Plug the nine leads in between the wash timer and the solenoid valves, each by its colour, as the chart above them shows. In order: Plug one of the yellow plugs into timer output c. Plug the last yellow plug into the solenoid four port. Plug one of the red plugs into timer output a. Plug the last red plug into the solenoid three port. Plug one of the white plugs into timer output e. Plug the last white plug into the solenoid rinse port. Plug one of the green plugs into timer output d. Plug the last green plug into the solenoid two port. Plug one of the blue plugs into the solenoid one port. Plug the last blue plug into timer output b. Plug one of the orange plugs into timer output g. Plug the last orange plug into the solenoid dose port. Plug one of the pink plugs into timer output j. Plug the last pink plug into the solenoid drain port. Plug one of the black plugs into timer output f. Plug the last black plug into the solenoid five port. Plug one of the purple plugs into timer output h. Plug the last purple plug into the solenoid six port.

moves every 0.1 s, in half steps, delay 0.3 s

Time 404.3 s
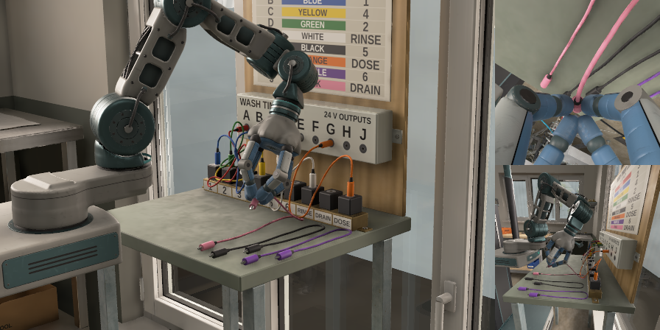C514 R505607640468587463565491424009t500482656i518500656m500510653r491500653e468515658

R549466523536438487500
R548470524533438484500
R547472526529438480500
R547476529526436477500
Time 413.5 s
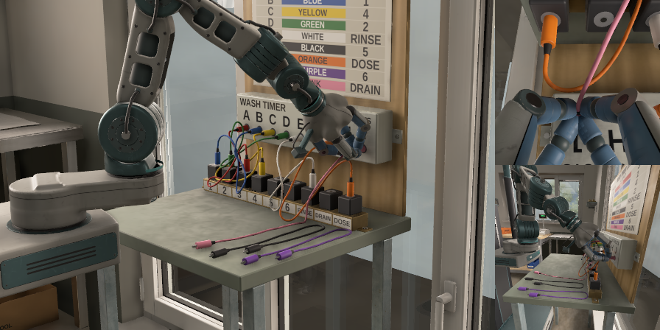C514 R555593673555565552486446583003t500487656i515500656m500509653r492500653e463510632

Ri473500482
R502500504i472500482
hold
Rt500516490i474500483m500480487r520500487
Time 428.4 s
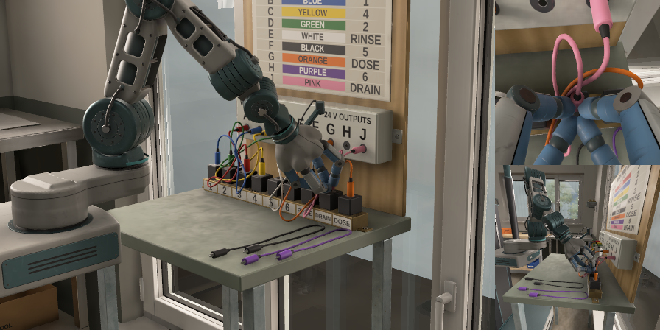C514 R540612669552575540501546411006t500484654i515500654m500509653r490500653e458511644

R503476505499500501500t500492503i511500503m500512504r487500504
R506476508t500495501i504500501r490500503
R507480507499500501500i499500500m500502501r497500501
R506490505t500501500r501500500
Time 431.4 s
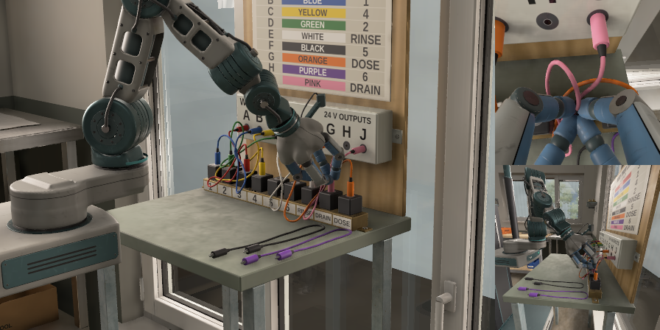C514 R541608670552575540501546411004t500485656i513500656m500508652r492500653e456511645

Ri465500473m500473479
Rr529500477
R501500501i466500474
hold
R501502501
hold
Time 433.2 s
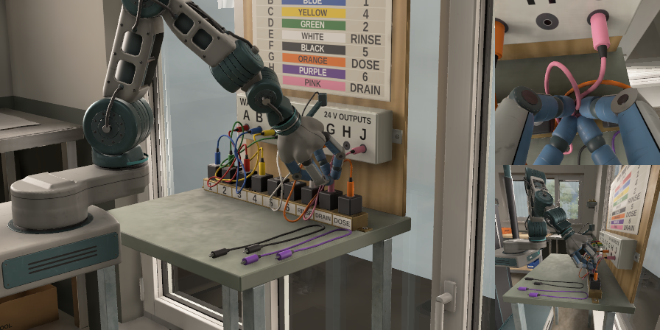C514 R541608670551577540500546411011t500482656i516500656m500512654r487500654e456511646

Rt500501500i499500500m500502500
R499498499
R497494497
R491486492
R482478487
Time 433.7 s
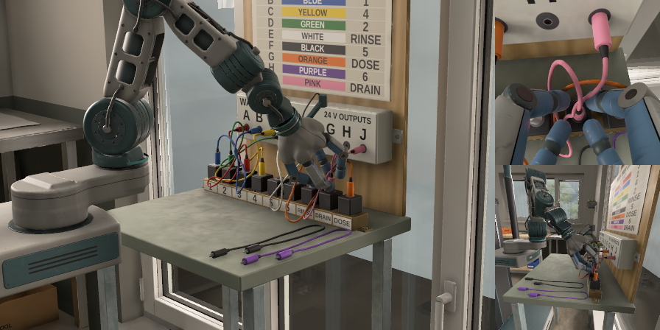C514 R541609670551576540501546411027t500476658i524500658m500522658r476500658e456511646

R469468472493500507500
R454462453483498519500
R440466432469498537500
R429478415456498552500
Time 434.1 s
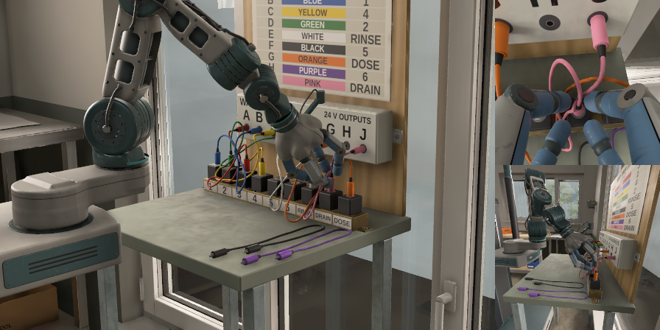C514 R539606669551576540501546411027t500477658i523500658m500523657r476500658e453510646

R426496406448498561500
R424514405446498567500
R426532406446498567500
R429546412446498567500
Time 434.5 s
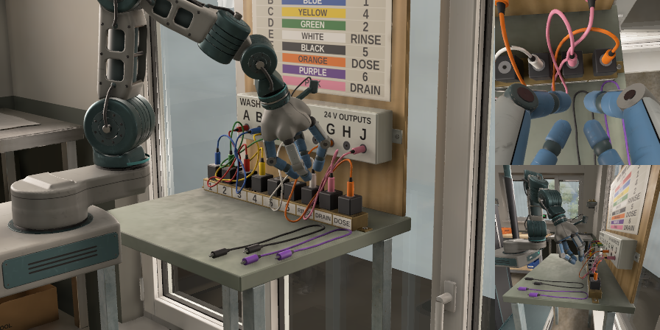C514 R524600653526595519492521403027t500477658i523500658m500523657r476500658e444508648

R436560424447498565500
R449568438451498561500
R464564454459498549500
R476548470471498536500
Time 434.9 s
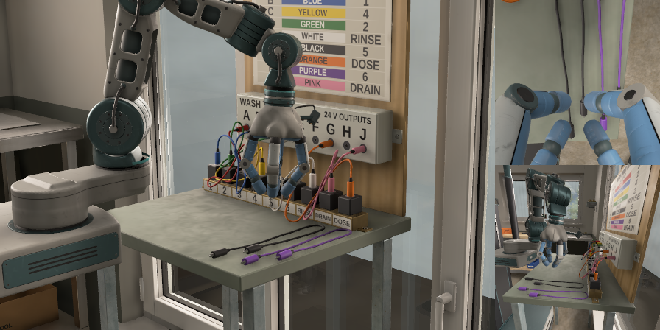C514 R510606635486598486493485401027t500477658i523500658m500523658r476500658e455510649

R486528485483498519500
R494512495
hold
hold
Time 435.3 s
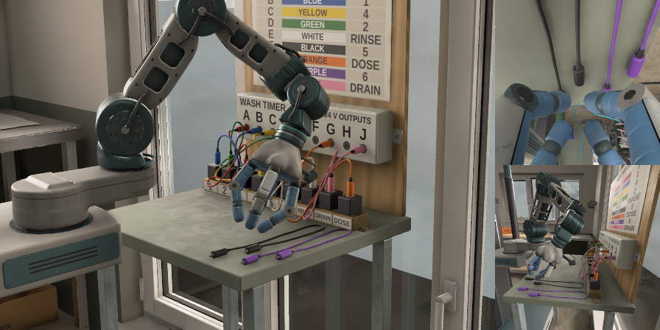C514 R500618623453579460505457410027t500477658i523500658m500523658r476500658e481523654

hold
hold
hold
hold
R501500499
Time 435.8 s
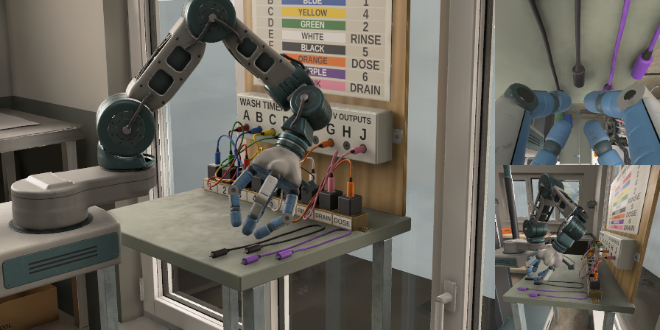C514 R500619623452577458506455411027t500477658i523500658m500523658r476500658e482523655

hold
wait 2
R503508503495498506500
R506516505489498512500
R510528509485496516500
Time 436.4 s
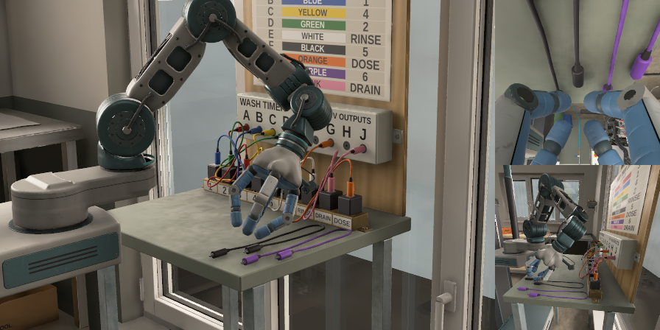C514 R500619623452577458506455411027t500477658i523500658m500523658r476500658e482523654

R510534509484496518500
R506532508487498515500
R503526505492498509500
R501518501
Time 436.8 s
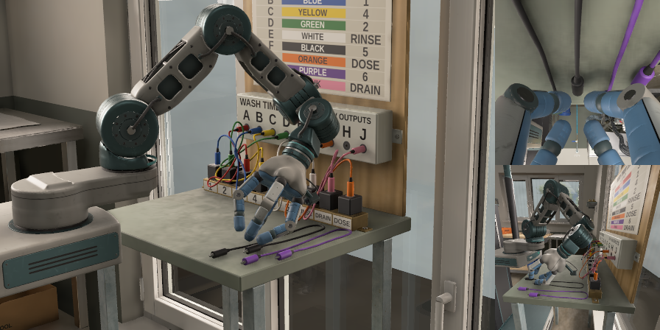C514 R502623624447569451512449415027t500477658i523500658m500523658r476500658e488530658

R500512500
R501510499i502500501
R501510499t500496501i504500501
Ri504500502
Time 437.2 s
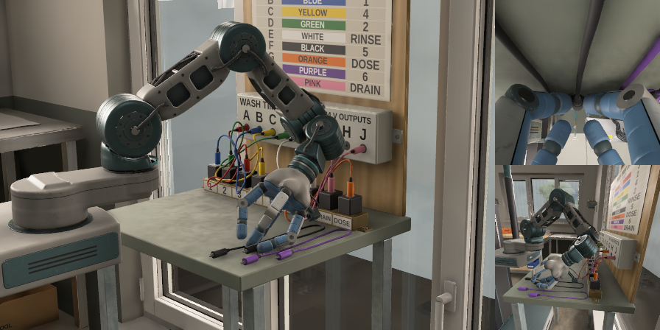C514 R502627625444563447515445418025t500479657i521500657m500523658r476500658e495539661

Rt500495502i505500502
Rt500494503i506500503
Rt500496502i504500502m500495500r506500500
hold
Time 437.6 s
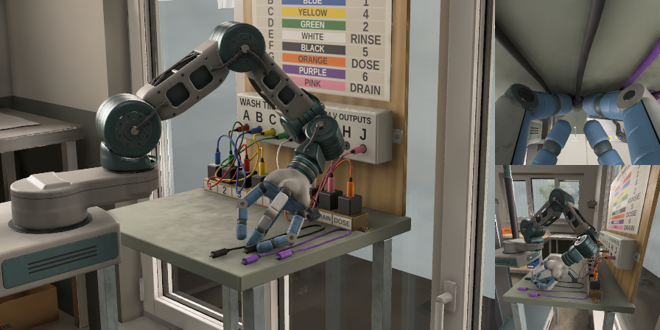C514 R502627625444564447515445418024t500480656i520500656m500523658r476500658e495539661

Rm500495500r506500500
Rt500499500i499500500m500497498r504500498
Rt500505498i491500496m500489494r511500494
Rt500511495i483500492m500482490r518500489
Rt500512495i481500490m500482490r518500489
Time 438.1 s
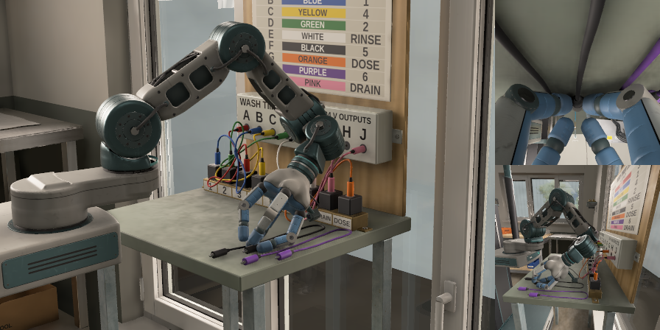C514 R502627625444564447515445418020t500480656i520500656m500519658r482500658e495539661

Rr513500492
Rm500488493
hold
hold
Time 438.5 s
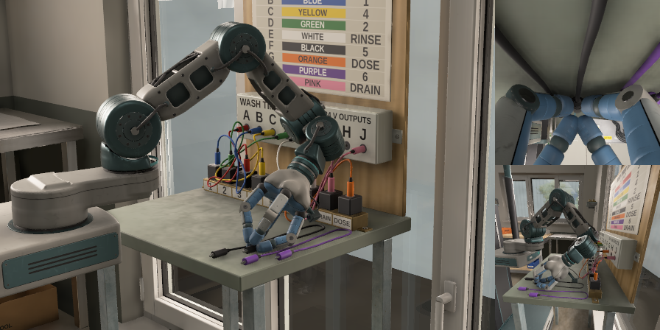C514 R502627625444564447515446418009t500482655i518500655m500510653r491500653e495539661

R501502499
R501496499
R501486499503498500500
R500474500507496501500t500509496i485500493m500491495r509500495
R500462503517488502500t500504498i491500496m500497499r503500499
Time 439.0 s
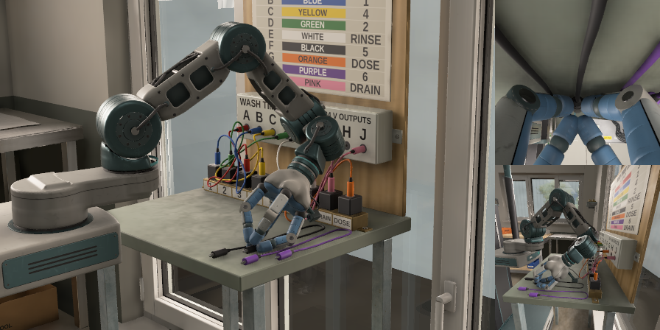C514 R502627625444564447515446418009t500482655i518500655m500510653r491500653e495539661

R505454507527480503500t500503499i493500498m500499500r501500500
R508448512538470502500t500505498i491500496m500497498r504500498
R511446518545460503500t500507497i488500494m500494496r507500496
R514448526550454502500t500509496i486500493m500491495r509500495
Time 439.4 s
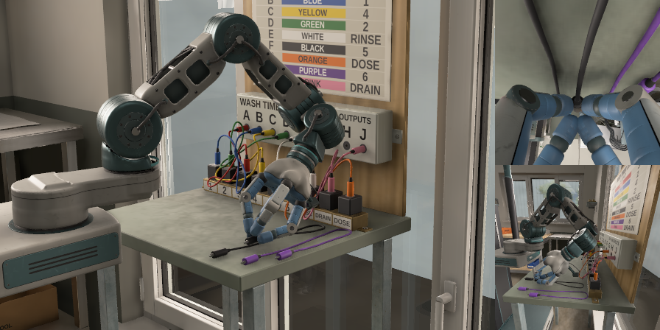C514 R503621625446568450521453414011t500481656i519500656m500511654r490500654e492534660

R516450533551450500500t500510495i484500492m500490494r510500494
R518452540550446499500t500511494i482500490m500488493r512500493
R520454547547444496500t500512494i481500489m500487492r513500492
R522456550544442493500
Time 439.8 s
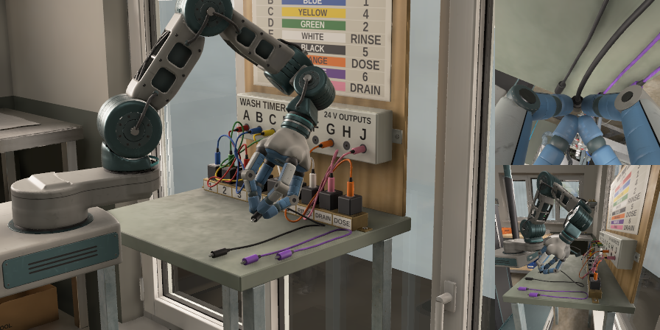C514 R506611630459582461548483414010t500481656i518500656m500511653r491500653e480520654

R523458553541442491500i482500490
R524462554539440487500
R524466557536438484500
R523472558533438481500
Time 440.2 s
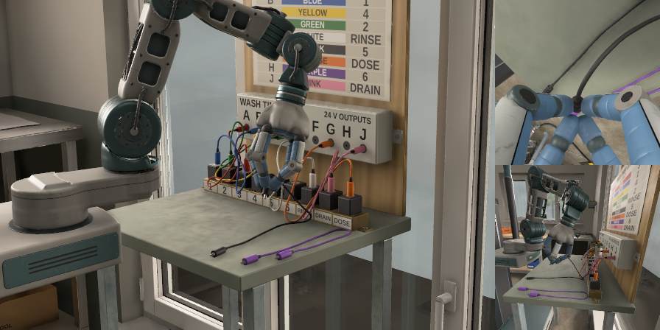C514 R510602641475594476580505440009t500482656i518500656m500510653r491500653e465512649

R523474558531438480500
R523476558527436476500
R522478560524436473500
R520482561521436471500
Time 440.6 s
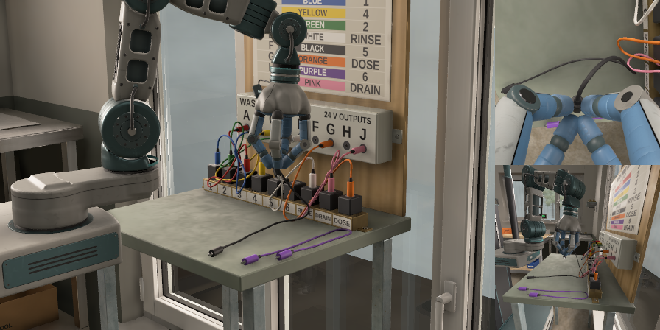C514 R516595653494600493598505482009t500482656i518500656m500510653r491500653e453509645

R520486561518438468500
R519490560515438465500
R517492559512438463500
R514494556511440458500
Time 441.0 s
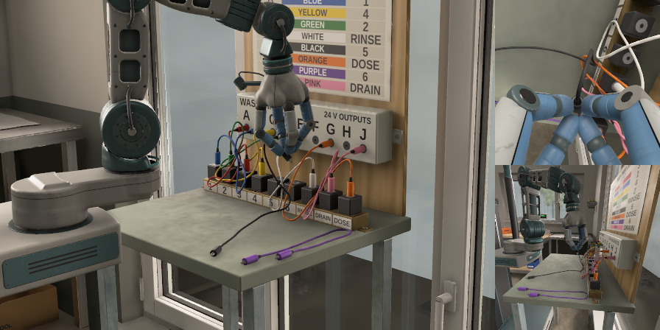C514 R520591666513599511595485528009t500482656i518500656m500510653r491500653e446508642

R513496555508442456500
R510500552503444455500
R508504551500446452500
R507508546497448449500
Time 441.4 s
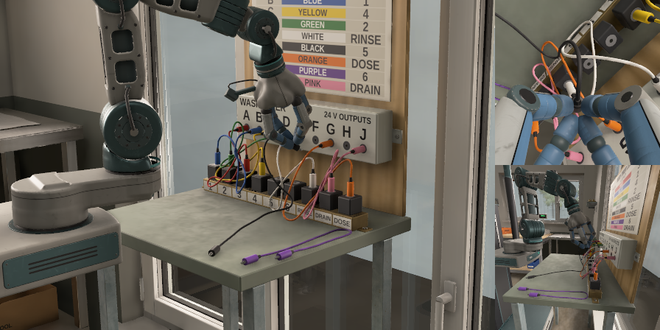C514 R524589679531591528565458563009t500482656i518500656m500510653r491500653e440508639

R504512541496452448500
R506514535495460452500
R509514532495470461500
R511512526494480473500
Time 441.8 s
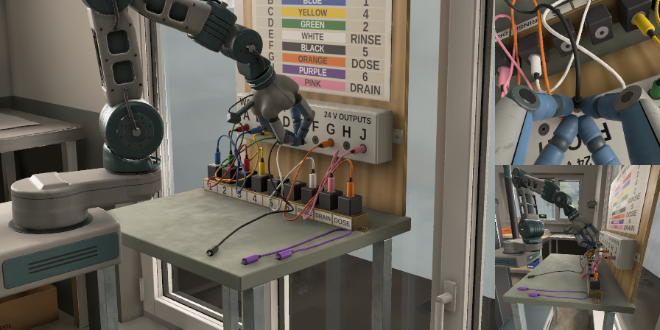C514 R526589690547577543518444580009t500482656i518500656m500510653r491500653e436508637

R511508521498488485500
R511504512t500509496i485500492m500491495r509500495
R507504507500500497500t500504498i492500496m500497498r503500498
Rt500503499i494500497m500499500r501500500
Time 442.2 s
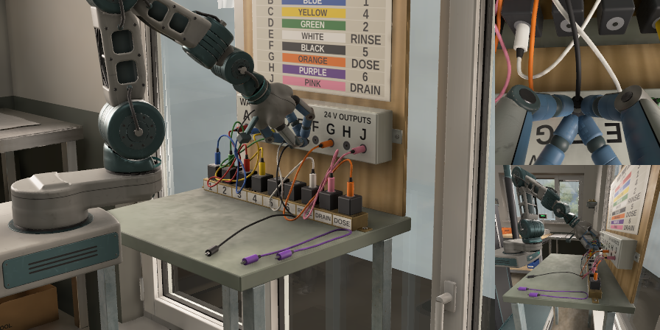C514 R528591697555566551488446583009t500482656i518500656m500510653r491500653e438508637

R501500501500500500500
Rr502500499
R501500499
hold
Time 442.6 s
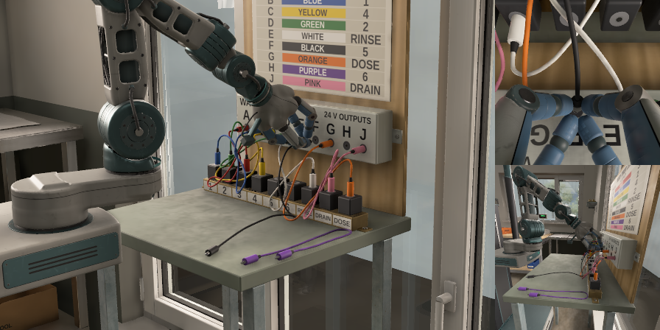C514 R529592698556565552486446583012t500481656i519500656m500512654r490500654e441508638

R500500500t500505498i491500496m500496498r504500498
R503498503
R504498504
R506498505
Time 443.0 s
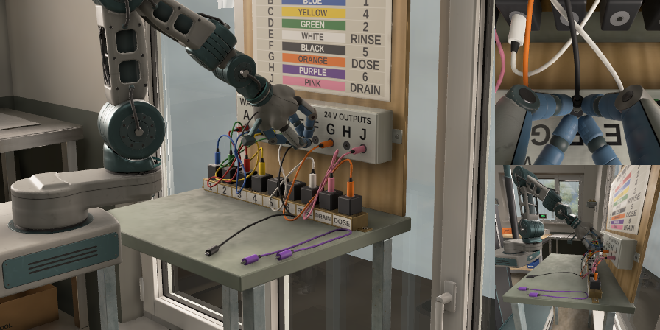C514 R529592698556565552486446583012t500481656i519500656m500512654r490500654e441508638

R506498505
R504500504
R504500504
hold
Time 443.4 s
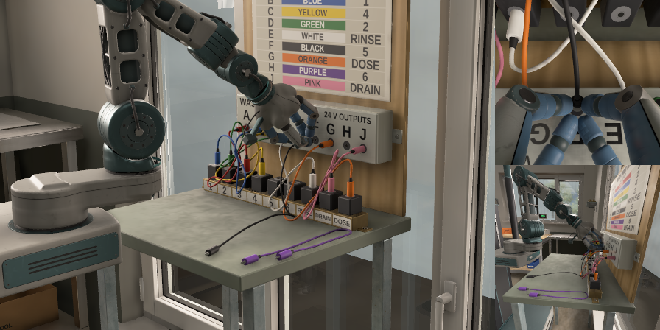C514 R531591699556565552486446583012t500481656i518500656m500512654r490500654e442508639

R503498503
hold
R503500503
Rt500506497i490500495m500494497r505500497
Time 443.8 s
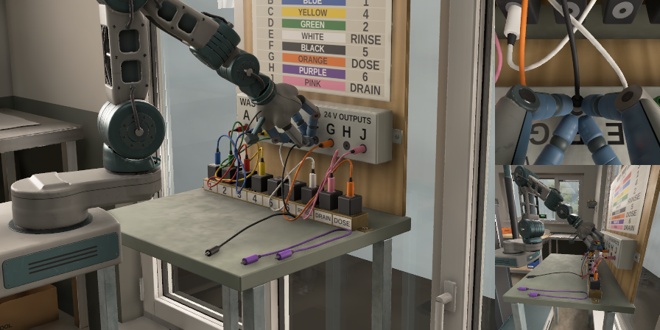C514 R531591700556565552486446583012t500481656i518500656m500512654r490500654e443508639

Rt500508496i487500494m500492495r508500495
Rt500510495i485500492m500489494r510500494
Rt500511494i482500490m500488492r512500492
Rt500513494i480500489m500486491r514500491
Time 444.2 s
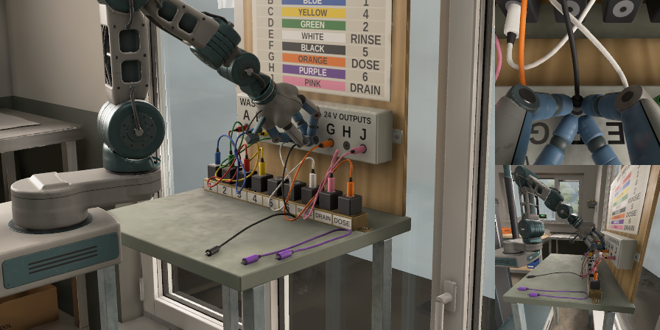C514 R532591700556565552486446583011t500481656i518500656m500511654r490500654e443508640

Rt500514493i478500487m500484489r516500489
R503500503m500484490r516500490
R506500505
R507500507
R509500508
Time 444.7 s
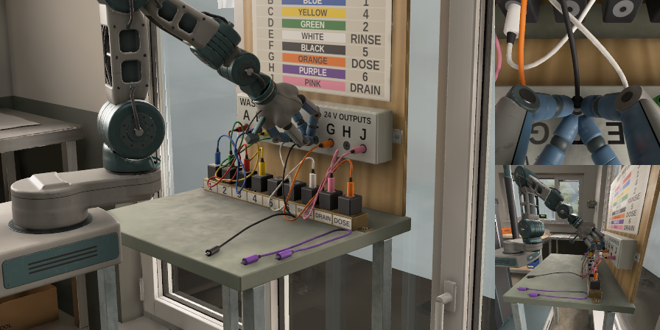C514 R532591700556565552486446583008t500482655i517500655m500510653r491500653e443508640

R509500511
R509500511
R510498509
R510498509
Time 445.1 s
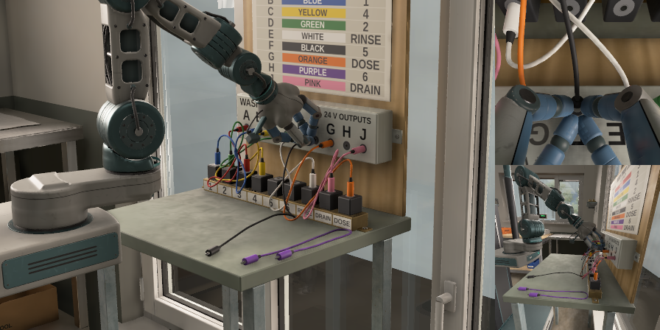C514 R532591700555565552486446583008t500482655i517500655m500510653r492500653e444508640

hold
hold
hold
R504500504500500500500t500512494i481500490m500487492r513500492
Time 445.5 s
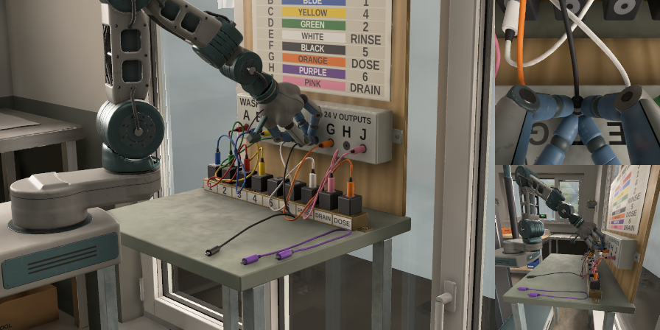C514 R532591701555566551486446583008t500482655i517500655m500510653r492500653e444508640

R500500500t500504498i492500496m500498498r501500498
R499500499t500495501i505500501m500512503r487500503
R498502496t500492502i509500502m500516504r483500504
R492504490t500492502i509500502
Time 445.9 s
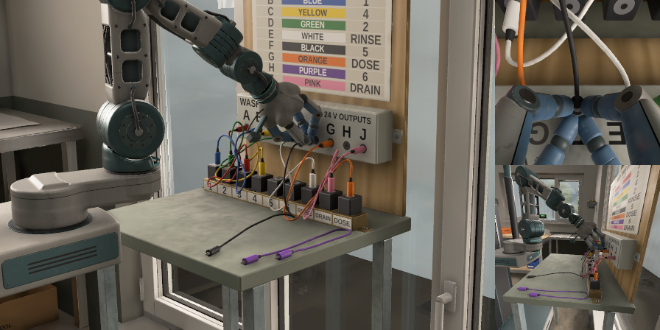C514 R532591701555566551486447584009t500482655i517500655m500510653r491500653e444508640

R486506485501500499500r492500502
R485510487t500499500i502500500m500503501
R488512489501500499500
R494510495
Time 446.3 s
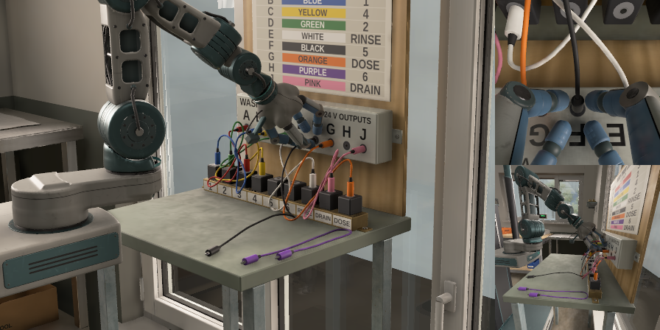C514 R531592699555566551486446583032t500474657i526500657m500524657r476500657e443508640

hold
hold
hold
Rt500511500i489500500m500489500r511500500
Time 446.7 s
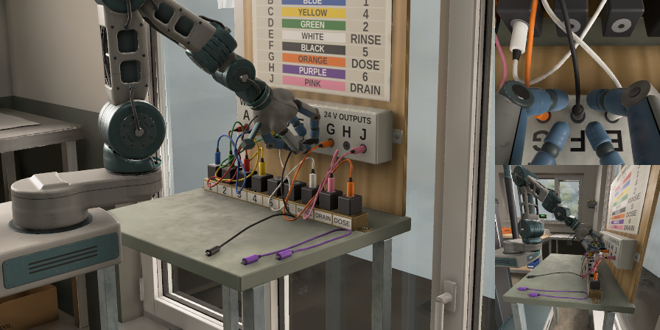C514 R529594697556565552486446583034t500473657i526500657m500526657r474500657e442508638

hold
Rt500505500i495500500m500495500r505500500
Rt500508496i488500494m500487494r512500494
Rt500503500i497500500m500497500r503500500
Rt500509496i486500493m500486493r514500493
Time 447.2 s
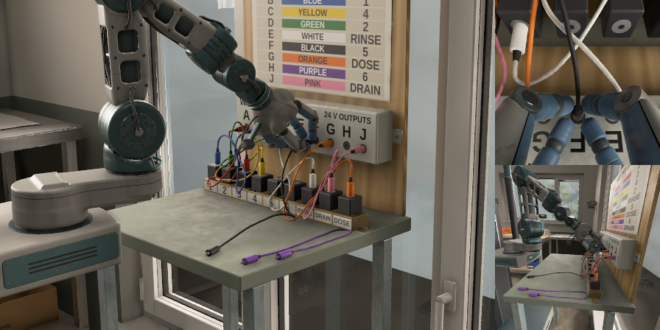C514 R529594697556565552486446583016t500483657i518500657m500517657r483500657e442508638

Rt500519488i472500481m500473481r526500482
Rt500524485i466500475m500468476r531500477
Rt500517490i474500483m500478485r521500486
Ri475500484m500480487r519500488
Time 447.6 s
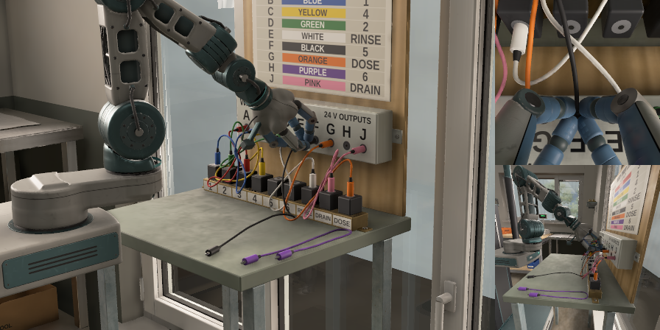C514 R529594697556565552486446583005t500486656i514500656m500510655r490500654e442508638

R504504504t500518489i473500482m500478485r521500486
R509504508t500519488i471500480m500475482r524500483
R515502513i472500481m500476483r523500484
R522502520t500518489
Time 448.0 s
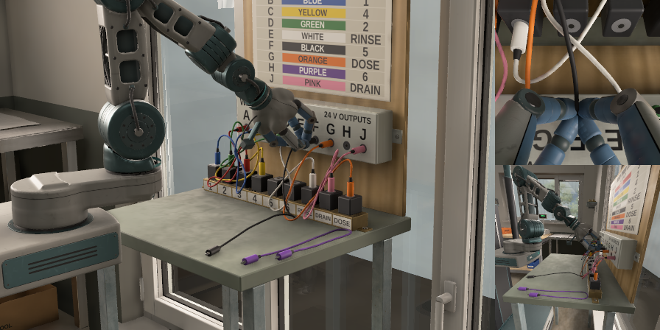C514 R529593697556564552485446583003t500487656i513500655m500509653r492500653e442508638

R524502524m500476484r522500485
R524506524
R527502524
hold
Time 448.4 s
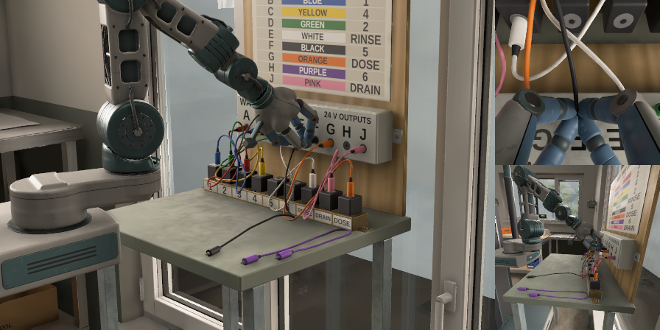C514 R530593698555565552486446583003t500487656i513500655m500509654r492500653e443508639

R518502513
R507504504
R503504500t500519489m500475482r523500484
R501504501
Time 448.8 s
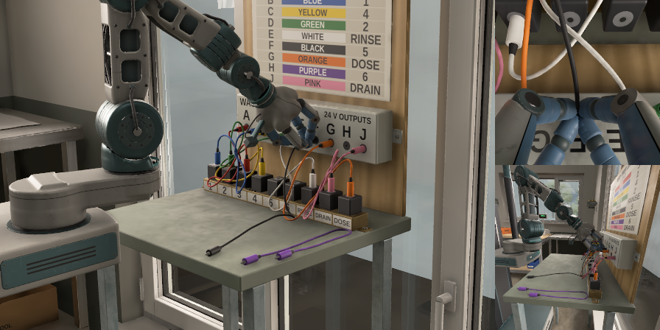C514 R531593699555566551486446583003t500487655i514500656m500509654r492500653e445508640

hold
hold
R501500501t500518489m500476483
hold
hold
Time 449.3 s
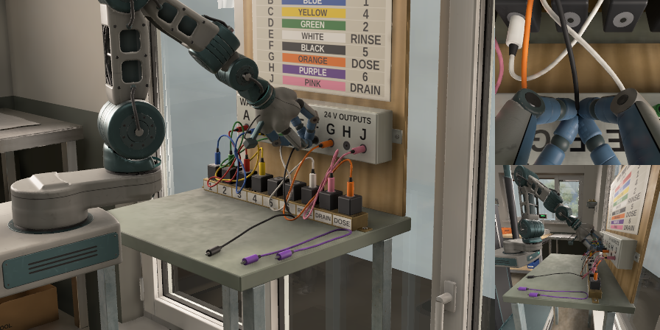C514 R531593699556565552486446583003t500487655i514500656m500509654r492500653e444508639

hold
Rt500517490i473500482m500477484r521500485
R503502500t500508495i484500490m500489492r510500493
Rt500496500i501500499m500505500r494500501
Rt500490502i509500502m500513503r486500504
Rt500490502i509500502r487500504
Rt500493502i509500502
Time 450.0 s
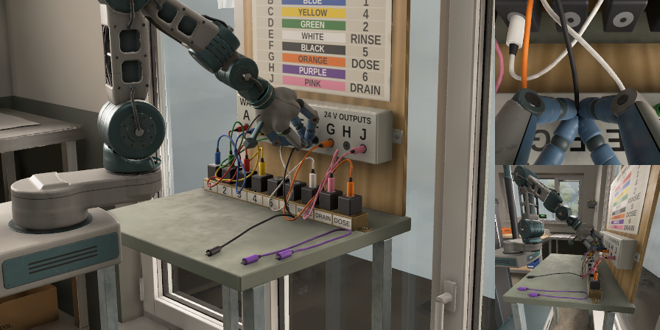C514 R531593699556565552486446583004t500487655i514500656m500510654r491500653e443508639

R499500499t500498501i504500501
R496496499i501500500m500502501
R493492493t500501500i499500500
R487484488
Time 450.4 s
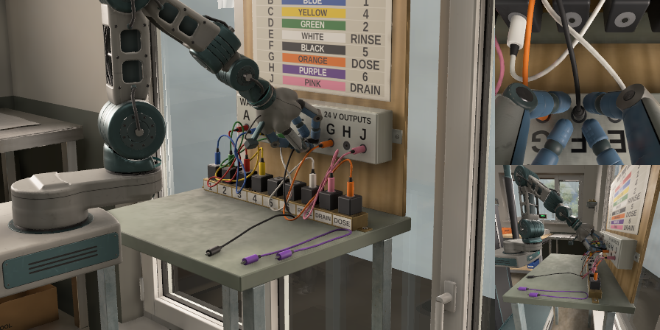C514 R531593699556565552486446583026t500476657i523500657m500521657r479500657e444508639

R479478478500502503500
R471472466502510513500
R468472452504522525500
R467478441506534538500
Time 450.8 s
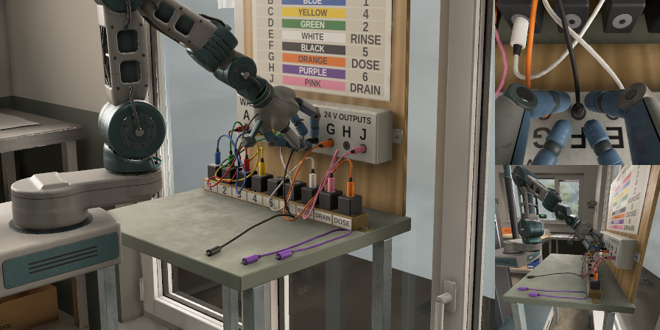C514 R529592697556565552486446583027t500477658i524500658m500523657r477500657e441508638

R468488434507546549500
R468498431506558556500
R469504429503566556500
R469510429500568554500
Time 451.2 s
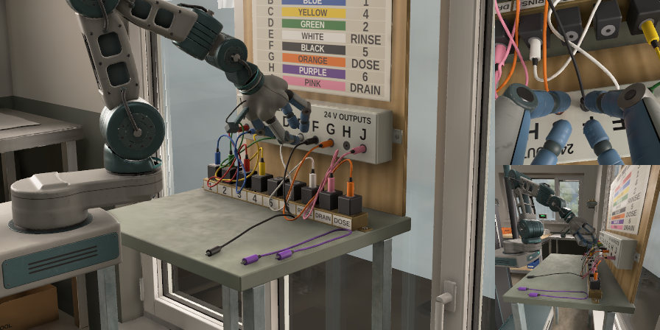C514 R523587688552572546507443582027t500477658i523500658m500523658r477500657e429510633

R468514428496572550500
R464518427493574547500
R459522426489576542500
R458528424486578536500
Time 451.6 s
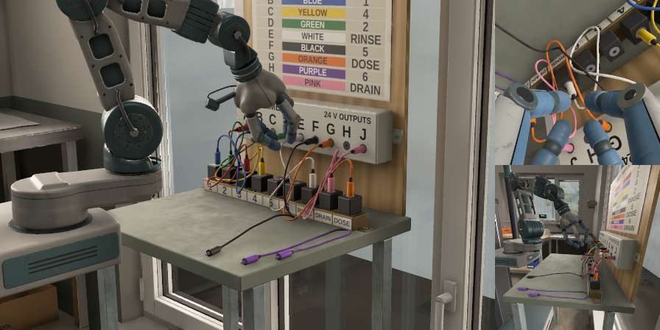C514 R516587673537588528561454564027t500477658i523500658m500523658r477500657e425511635

R456532423482580532500
R453536423476580530500
R452540425473580524500
R452542427467580519500
